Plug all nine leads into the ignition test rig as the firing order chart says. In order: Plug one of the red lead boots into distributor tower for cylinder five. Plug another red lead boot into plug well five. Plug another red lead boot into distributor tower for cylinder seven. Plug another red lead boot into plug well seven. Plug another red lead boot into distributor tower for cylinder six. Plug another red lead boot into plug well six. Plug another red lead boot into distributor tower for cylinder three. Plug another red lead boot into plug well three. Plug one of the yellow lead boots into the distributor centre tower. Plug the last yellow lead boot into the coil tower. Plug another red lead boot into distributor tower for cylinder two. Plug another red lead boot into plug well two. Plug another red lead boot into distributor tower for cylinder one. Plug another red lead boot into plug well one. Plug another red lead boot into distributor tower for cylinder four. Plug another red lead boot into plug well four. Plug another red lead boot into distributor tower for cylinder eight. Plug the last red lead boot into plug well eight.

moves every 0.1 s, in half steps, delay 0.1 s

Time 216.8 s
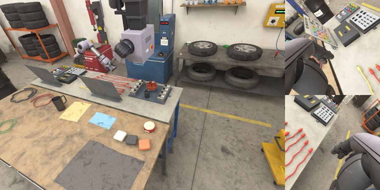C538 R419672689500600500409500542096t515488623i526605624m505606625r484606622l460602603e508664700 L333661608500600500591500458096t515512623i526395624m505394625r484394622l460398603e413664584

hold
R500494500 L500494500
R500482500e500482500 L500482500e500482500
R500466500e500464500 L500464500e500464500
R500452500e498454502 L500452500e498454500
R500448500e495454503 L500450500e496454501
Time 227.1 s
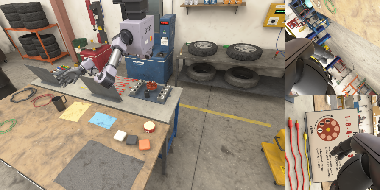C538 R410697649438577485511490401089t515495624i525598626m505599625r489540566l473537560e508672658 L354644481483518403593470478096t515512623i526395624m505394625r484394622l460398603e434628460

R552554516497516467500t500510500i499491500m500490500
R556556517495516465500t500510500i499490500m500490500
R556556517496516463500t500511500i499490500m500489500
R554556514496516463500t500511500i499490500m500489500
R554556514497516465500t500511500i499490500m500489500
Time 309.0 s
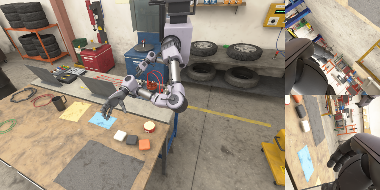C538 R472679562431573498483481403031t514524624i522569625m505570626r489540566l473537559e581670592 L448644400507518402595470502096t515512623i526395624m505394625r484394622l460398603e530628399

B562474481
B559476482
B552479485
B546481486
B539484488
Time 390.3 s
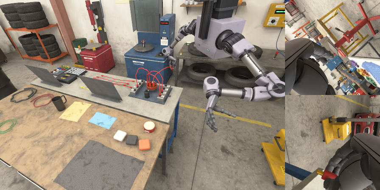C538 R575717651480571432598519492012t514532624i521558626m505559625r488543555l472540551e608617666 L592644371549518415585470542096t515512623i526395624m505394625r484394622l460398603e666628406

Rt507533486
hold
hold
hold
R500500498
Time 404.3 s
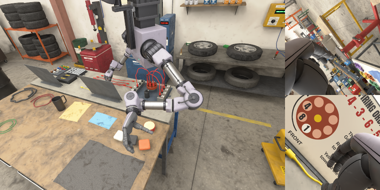C538 R389725605473594479474472408030t515524624i522570626m505569626r489540566l473538559e465635635 L491644350563518425577470557096t515512623i526395624m505394625r484394622l460398603e559628398

hold
hold
R500500500498500500500
hold
hold
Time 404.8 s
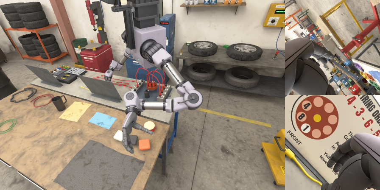C538 R389725606473594478474471408030t515524624i522570626m505569626r489540566l473538559e465635635 L491644350563518424577470557096t515512623i526395624m505394625r484394622l460398603e559628398

R502512486501502492500
R505524468501504482500
R508534451500506474500
R511538443503508468500
R511538441503508468500
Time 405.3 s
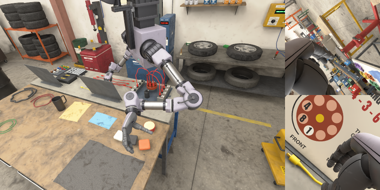C538 R391731597489597480466477409030t515524624i522570626m505569626r489540566l473538559e464642630 L491644350563518424577470557096t515512623i526395624m505394625r484394622l460398603e559628398

R508536445503508470500
R509530455502506476500
R505520468503504482500
R504508484502502490500
hold
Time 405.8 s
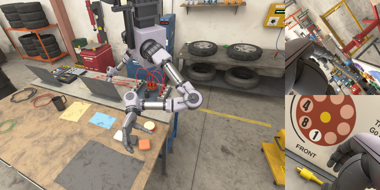C538 R394738586506598482458486410030t515524624i522570626m505569626r489540566l473538559e462650623 L491644350563518424577470557096t515512623i526395624m505394625r484394622l460398603e559628398

hold
R500500502
R502502498
R516508490502504502500
R531516481503508507500
R540526476503508509500
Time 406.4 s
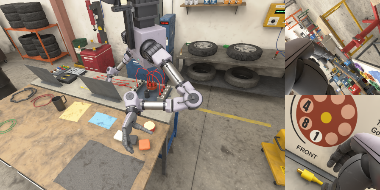C538 R396739585505598482456486411030t515524624i522570626m505569626r489540566l473538559e466650624 L491644350563518424577470557096t515512623i526395624m505394625r484394622l460398603e558628398

R538534477503506507500
R520536487
R507538495
R498532500
R500524500
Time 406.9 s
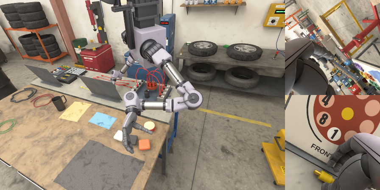C538 R402748582501599484454486412030t515524624i522570626m505569626r489540566l473538559e470655618 L491644350563518424577470557096t515512623i526395624m505394625r484394622l460398603e558628398

R500514500
hold
hold
hold
hold
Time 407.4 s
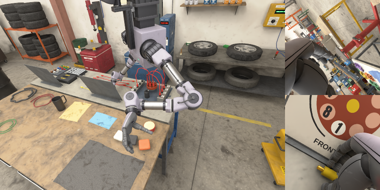C538 R402750582501599484454486412030t515524624i522570626m505569626r489540566l473538559e469656616 L491644350563518424577470557096t515512623i526395624m505394625r484394622l460398603e559628398

hold
R502498502
hold
hold
hold
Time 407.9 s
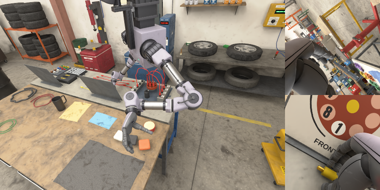C538 R402750582501599484454486412030t515524624i522570626m505569626r489540566l473538559e470656617 L491644350563518424577470557096t515512623i526395624m505394625r484394622l460398603e558628398

hold
hold
Rt500502500i500497500m500497500
Rt500505500i499494500m500494500
Ri499494500
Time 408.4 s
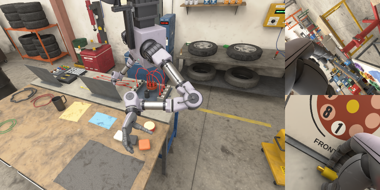C538 R402750582501599484454486412026t515526624i522567626m505567626r489540566l473538559e470656617 L491644350563518424577470557096t515512623i526395624m505394625r484394622l460398603e558628398

Rt500504500i499494499m500500499
Rt500504500i499493499
Ri500499500m500502500
Rt500504500
Rt500504500
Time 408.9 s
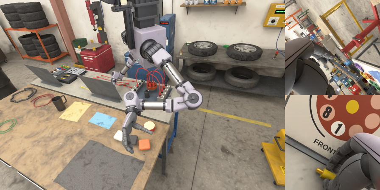C538 R402750582501599484454486412017t515532624i522563626m505567625r489540566l473538559e470656617 L491644350563518424577470557096t515512623i526395624m505394625r484394622l460398603e558628398

Rt500504500
Rt500504500
Rt500504500
Rt501507498i499494499m500496499r500500499
Rt502518493i499487496m500490496r500500497l500500498
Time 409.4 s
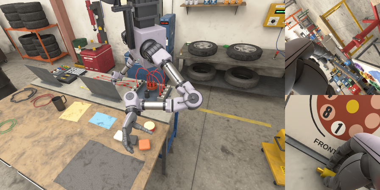C538 R402750582501599484454486412013t515537624i522564626m505566625r489540566l473538559e470656617 L491644350563518424577470557096t515512623i526395624m505394625r484394622l460398603e558628398

Rt503528486i498481493m500485494
Rt504528486r500500497l500500498
Rt504528486i498481492m500487494r500500497l500500498
Rr500500497l500500498
Rr500500497l500500498
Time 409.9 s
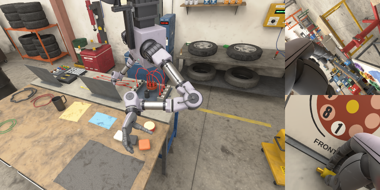C538 R402750582501599484454486412009t515539623i522562625m505563624r489540561l473538556e470656617 L491644350563518424577470557096t515512623i526395624m505394625r484394622l460398603e558628398

Rm500487495r500501497l500500498
Rt503519492i499488496m500491497r500500499
Rt501505498i500497499m500498499r500500501l500500501
Rt500499500i500501500m500501500r500499502
hold
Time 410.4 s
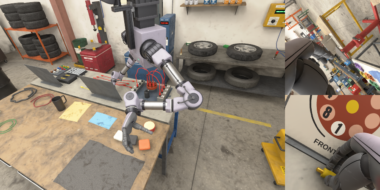C538 R402750582501599484454486412012t515537624i522563626m505564625r489540560l473538555e470656617 L491644350563518424577470557096t515512623i526395624m505394625r484394622l460398603e558628398

Ri500501500m500501500r500500501
Rt500500499
Rt500497500i500503500m500504500
Rt500488500i501507499m500508500r500500502l500500502
Rt500487500i501507499m500509500r500500503l500500503
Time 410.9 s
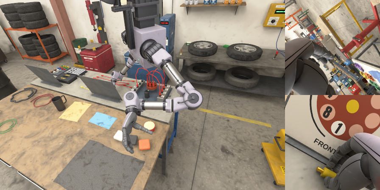C538 R402750582501599484454486412021t515532624i522568625m505569625r489540561l473538556e470656617 L491644350563518424577470557096t515512623i526395624m505394625r484394622l460398603e558628398

Rt500492501i500503500m500504501r500500504
Ri500499501m500500501l500500502
Rm500497500r500500502
Ri500499500m500497500
Rm500497500
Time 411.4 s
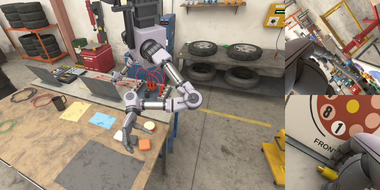C538 R402750582501599484454486412031t515524625i522570626m505572625r489540566l473538559e470656617 L491644350563518424577470557096t515512623i526395624m505394625r484394622l460398603e558628398

R502494500
R504478503
R497456510
R472434526
R456430534
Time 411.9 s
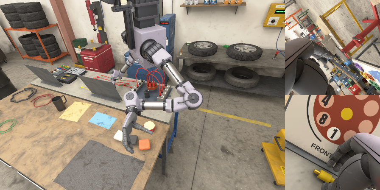C538 R400742584501599484454486412031t515524625i523570625m505570626r489540566l473538559e469650624 L491644350563518424577470557096t515512623i526395624m505394625r484394622l460398603e558628398

R466456523500500502500
hold
hold
R500500500
R502504498500500498500
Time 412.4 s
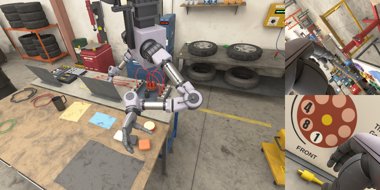C538 R396736587500599484454486412031t515524625i523570625m505570626r489540566l473538559e467646627 L491644350563518424577470557096t515512623i526395624m505394625r484394622l460398603e559628398

R512516488497496495500
R522532475495494493500
R527544470495494491500
R524548473497496493500
R513546484
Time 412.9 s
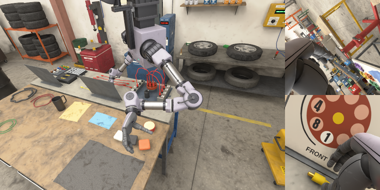C538 R401744582506598481456486411031t515524625i523570625m505570626r489540566l473538559e467653620 L491644350563518424577470557096t515512623i526395624m505394625r484394622l460398603e559628398

R505540495
R500530502
R500522502
hold
hold
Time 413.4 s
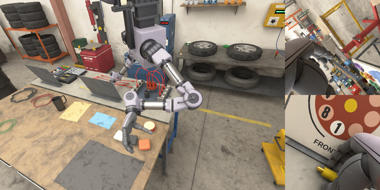C538 R401751581506598481457486411029t516526624i523570625m505570626r489540566l473538559e466657615 L491644350563518424577470557096t515512623i526395624m505394625r484394622l460398603e559628398

Rt499498500
hold
Rt499501500i500497500m500497500
Rt499503501i499495500m500495500
Ri499494500m500494500
Rt499504500i499494500m500494500
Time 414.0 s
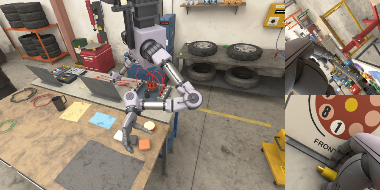C538 R401751582507598482457486411025t516527624i522566626m505566626r489540566l473538559e466657615 L491644350563518425577470557096t515512623i526395624m505394625r484394622l460398603e559628398

Rt499505500i499494500m500500499
Rt499506500i500498500m500502500
Rm500502500
Rt500505499
Rt500506500
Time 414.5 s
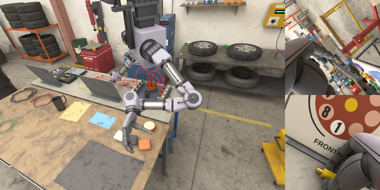C538 R401751582506598482457486411017t515532625i522562626m505565625r489540566l473538559e466657615 L491644350563518424577470557096t515512623i526395624m505394625r484394622l460398603e559628398

Rt500502499i500497499m500499499
Rt501512496i499490497m500493498r500501499l500500499
Rt502523490i499484494m500488495r500500497l500500497
Rt503531486i498481493m500486494r500500497
Rt504530486r500500497l500500498
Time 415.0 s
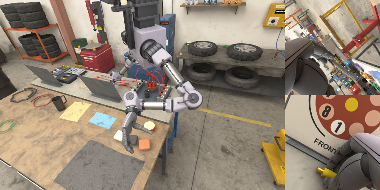C538 R401751581506598481457486411012t515535624i522561625m505563624r489540564l473538557e466658615 L491644350563518424577470557096t515512623i526395624m505394625r484394622l460398603e558628398

Rr500500497l500500498
Rr500500497l500500498
Rt504529487r500500497l500500498
R500496500
R498476502r500501498l500501498
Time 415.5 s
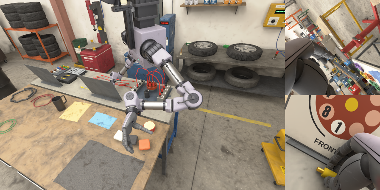C538 R401751581506598481457486411012t515535624i522561626m505563624r489540559l473538554e466657615 L491644350563518424577470557096t515512623i526395624m505394625r484394622l460398603e558628398

R500452502500498502500
R508436501497492510500
R519434497491484519500r500501499l500501499
R526446492488480526500
R528456486487478530500
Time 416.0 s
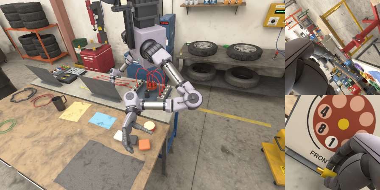C538 R403738581499598478465479409012t515536624i522561626m505563624r488542557l472539552e471648626 L491644350563518425577470557096t515512623i526395624m505394625r484394622l460398603e558628398

R529466484487478530500t505529487r500501499l500501499
R525472482487478530500
R525474480487478532500
R527474480487478532500
R527476482489478533500
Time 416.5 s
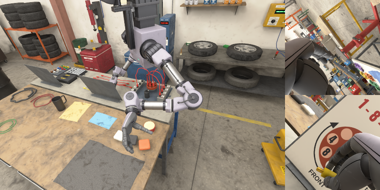C538 R409729576478591466492463407012t515535624i522561626m505562624r488543556l472540551e479643629 L491644350563518424577470557096t515512623i526395624m505394625r484394622l460398603e558628398

R525476482489480533500
R527474480489480533500
R529474480489480531500
R527476482489480531500
R525478484490482529500
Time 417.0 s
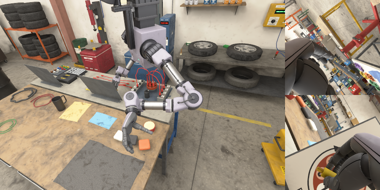C538 R416722570460578452521456412012t516535624i522562626m505562624r488543556l472540551e484641629 L491644350563518424577470557096t515512623i526395624m505394625r484394622l460398603e558628398

R520482487490486523500
R516486490493490517500
hold
hold
hold
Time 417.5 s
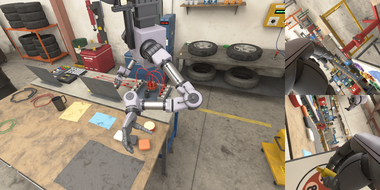C538 R420718568454568444535456417012t516535624i522562626m505562624r488543556l472540551e486641629 L491644350563518424577470557096t515512623i526395624m505394625r484394622l460398603e558628398

hold
hold
B498499500
B493496500
B484492500
B475487500
